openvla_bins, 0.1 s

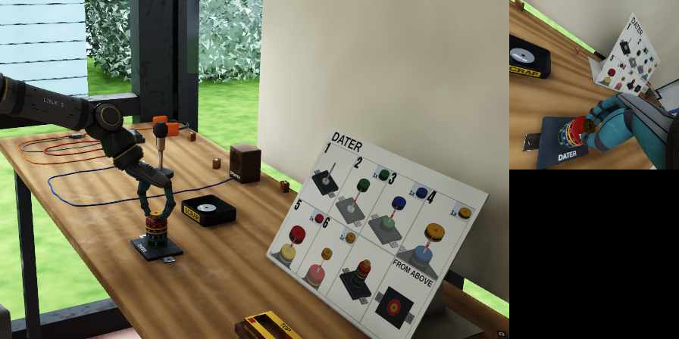R -205 89 1479, -5 94 33, 97 12 -20, 18, tips 12 24 104, 21 55 106, 5 55 105. Base. Camera 1459, 4 -94 -33

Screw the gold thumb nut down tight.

128 128 127 126 168 143 11 128 128 128 128 128 128 128 128 128 128 128 128
